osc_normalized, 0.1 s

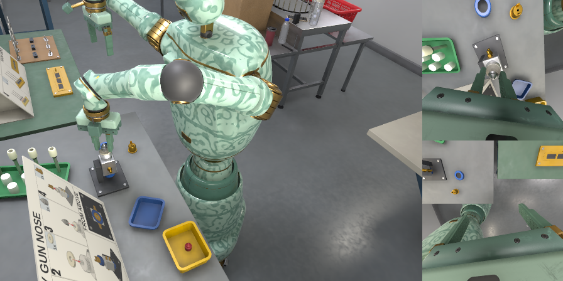R 299 -310 314, 0 1 -100, 0 -100 -1, 110. L 463 -15 147, 0 0 -100, -70 72 0, 30. Base. Camera 719 691 821, -53 -53 -66, -75 65 9

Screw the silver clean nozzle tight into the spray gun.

[0.000, 0.000, 0.000, 0.000, 0.000, 0.000, -1.00, 0.000, 0.000, 0.000, 0.000, 0.000, 0.160, 0.46, 0.000, 0.000, 0.000]
